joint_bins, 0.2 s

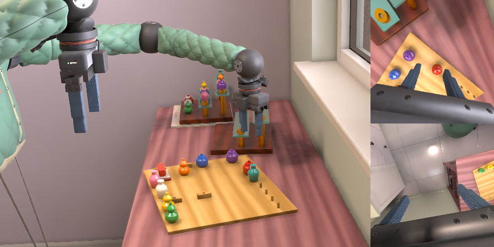R joints 145 87 -121 123 -74 109 -142, 524 -526 1180, 0 0 -100, 0 100 0, 110. L joints 84 37 -90 91 85 -86 -85, 854 161 894, 0 0 -100, 66 -75 0, 51. Torso joints 636. Base. Camera 755 -1461 1463, -6 95 -31, 100 4 -7

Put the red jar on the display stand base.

128 128 128 128 128 128 128 255 124 121 128 130 124 129 162 128 128 128 128 128
